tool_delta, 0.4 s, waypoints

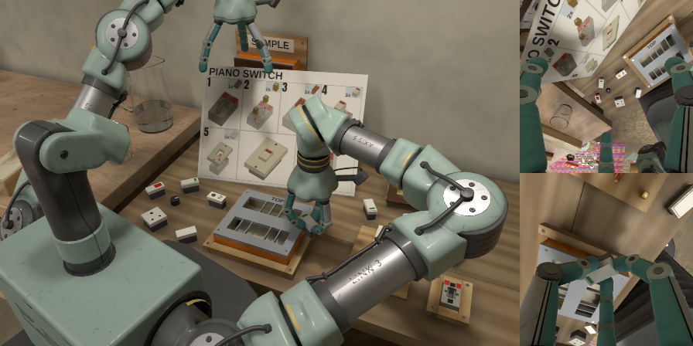R 80 608 649, 1 100 3, -52 3 -85, 21, tips 0 -19 146, 15 9 145, -16 10 146. L -62 366 926, 0 100 0, 79 0 -61, 142, tips 0 82 147, 71 -41 147, -71 -41 147. Base. Camera 707, -2 59 80, 100 4 0

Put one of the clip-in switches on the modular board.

R457483484503500411485t500513494i485492492m515489491 L500500500500500500500
